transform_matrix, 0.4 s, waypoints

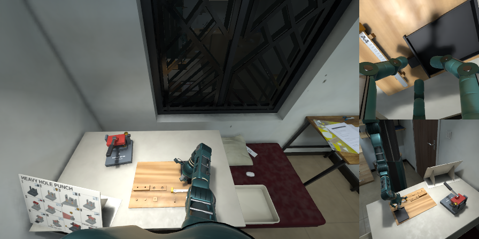R 425 195 66, 1 1 -100, 91 -40 1, 44, tips 0 -30 152, 26 15 152, -26 15 153. Base. Head 34 46. Camera 97 45 922, 58 39 -71, 56 -83 0
matrix: 0.404 0.914 0.011 0.425 0.914 -0.405 0.007 0.195 0.011 0.008 -1.000 0.066; gripper: 0.044; thumb: 0.000 -0.030 0.152; index: 0.026 0.015 0.152; middle: -0.026 0.015 0.153
base: 0.000 0.000 0.000
head: 0.596 0.794

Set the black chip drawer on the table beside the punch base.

matrix: 0.424 0.906 -0.003 0.425 0.906 -0.424 0.000 0.195 -0.001 -0.003 -1.000 0.027; index: 0.027 0.016 0.152
